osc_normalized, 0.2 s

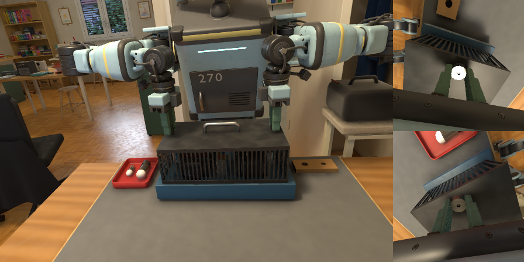R 409 -166 387, 0 0 -100, -96 26 0, 24. L 411 146 388, 0 0 -100, 100 7 0, 24. Base. Camera 1102 21 691, -90 -14 -41, -11 99 -9

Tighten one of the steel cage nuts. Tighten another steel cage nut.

[-0.002, -0.001, 0.000, 0.000, 0.000, -0.679, 1.00, 0.000, 0.000, 0.000, 0.001, 0.002, -0.681, 1.00, 0.000, 0.000, 0.000]
